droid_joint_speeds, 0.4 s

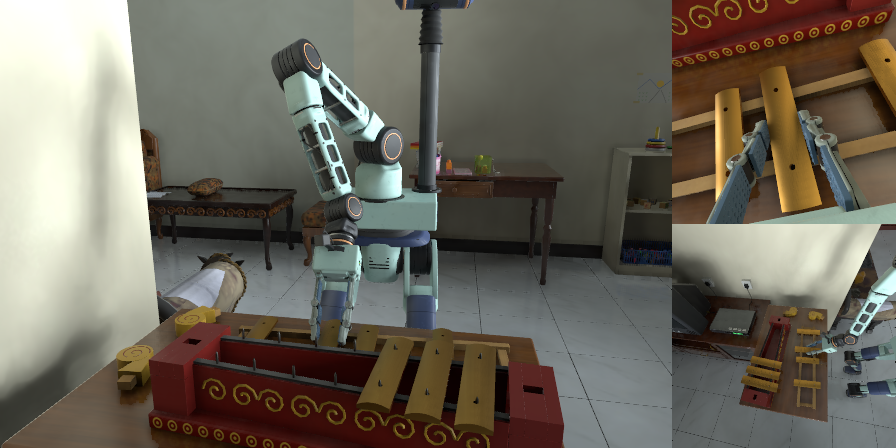R joints 36 51 30 131 11 -39 145, 550 -45 752, 67 0 -74, -1 -100 -1, 40. Torso joints 301. Base. Camera 1478 143 1202, -96 -18 -23, -18 98 -1

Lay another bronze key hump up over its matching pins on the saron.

[0.00, -0.30, 0.03, 0.08, 0.08, 0.19, 0.07, 0.87, 0.003, 0.000, 0.000, 0.000]
